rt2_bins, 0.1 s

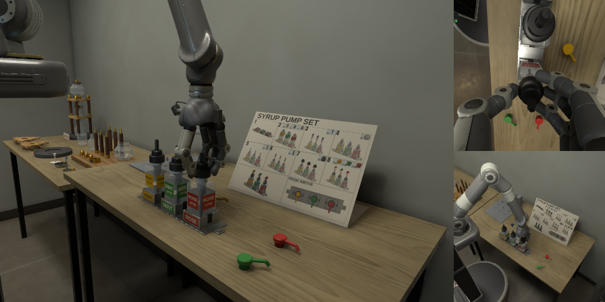R 438 -214 158, 2 1 -100, 96 27 2, 40, tips 0 -30 177, 30 18 177, 0 33 178, -30 18 176. Base. Camera 88 -882 381, 52 82 -23, 85 -53 3

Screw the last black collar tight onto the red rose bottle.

0 128 128 128 128 128 87 214 128 129 128 128 128 128 128 128 128 128 128 128 128 128 128
